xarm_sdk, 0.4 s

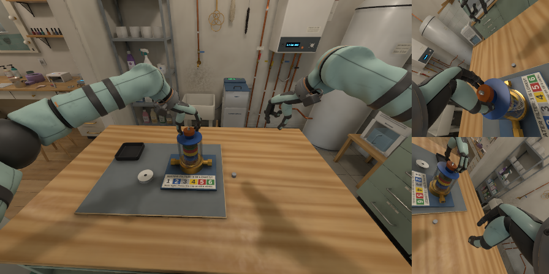R 570 -197 239, 0 0 -100, 82 57 1, 17, tips 12 19 104, 13 59 105, 5 36 62. L 597 72 193, 1 1 -100, -51 86 1, 44, tips 13 -11 104, 18 -67 106, 4 -68 105. Base. Head 1 28. Camera 157 2 487, 81 2 -59, 2 -100 0
right.set_servo_cartesian([570.3, -196.9, 239.3, 179.7, 0.0, 125.0])
right.set_gripper_position(176)
right.move_thumb(12.5, 18.6, 104.0)
right.move_index(12.7, 59.1, 105.1)
right.move_middle(5.5, 36.5, 62.5)
left.set_servo_cartesian([596.8, 72.2, 193.1, 179.5, 0.7, -149.3])
left.set_gripper_position(465)
left.move_thumb(12.8, -10.9, 104.4)
left.move_index(18.2, -67.4, 105.5)
left.move_middle(3.6, -67.8, 105.4)
base.move(0.0, 0.0, 0.0)
head.move(1.4, 28.4)

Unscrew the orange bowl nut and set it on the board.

right.set_servo_cartesian([570.8, -197.5, 238.9, 179.7, 0.0, 125.0])
right.move_thumb(12.7, 19.3, 103.9)
right.move_index(12.8, 60.0, 104.9)
right.move_middle(5.5, 36.5, 62.6)
left.set_servo_cartesian([598.2, 71.4, 192.2, 179.7, 0.1, -194.1])
left.set_gripper_position(463)
left.move_thumb(12.1, -10.6, 104.4)
left.move_index(18.3, -67.2, 105.5)
left.move_middle(3.1, -68.2, 105.4)
